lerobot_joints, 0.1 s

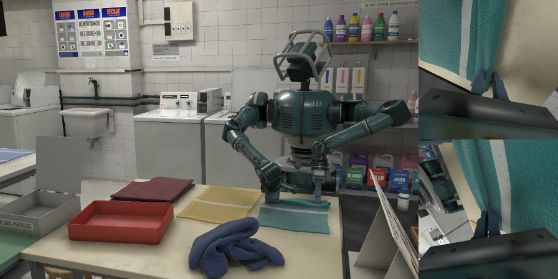R joints 82 9 -106 54 124 -102 -46, 431 -68 849, -67 1 -74, 74 0 -67, 4. L joints 101 25 -125 125 59 -66 20, 383 90 842, 34 1 -94, -94 -1 -34, 19. Torso joints 370. Base. Camera 1801 116 1397, -93 -31 -22, -31 95 -2
{"right_j1.pos": 82.1, "right_j2.pos": 9.1, "right_j3.pos": -106.1, "right_j4.pos": 53.8, "right_j5.pos": 123.7, "right_j6.pos": -101.7, "right_j7.pos": -46.4, "right_grip.pos": 4, "left_j1.pos": 101.2, "left_j2.pos": 25.1, "left_j3.pos": -124.6, "left_j4.pos": 125.3, "left_j5.pos": 59.0, "left_j6.pos": -65.5, "left_j7.pos": 20.5, "left_grip.pos": 17, "t1.pos": 370.1, "forward.pos": 0.0, "left.pos": 0.0, "turn_left.pos": 0.0}

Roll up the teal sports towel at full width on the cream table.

{"right_j1.pos": 82.0, "right_j2.pos": 9.0, "right_j3.pos": -106.1, "right_j4.pos": 53.6, "right_j5.pos": 123.8, "right_j6.pos": -101.9, "right_j7.pos": -46.5, "right_grip.pos": 2, "left_j1.pos": 100.8, "left_j2.pos": 25.0, "left_j3.pos": -125.1, "left_j4.pos": 125.7, "left_j5.pos": 56.5, "left_j6.pos": -66.0, "left_j7.pos": 21.8, "left_grip.pos": 6, "t1.pos": 370.0, "forward.pos": -0.2, "left.pos": 0.0, "turn_left.pos": 0.0}
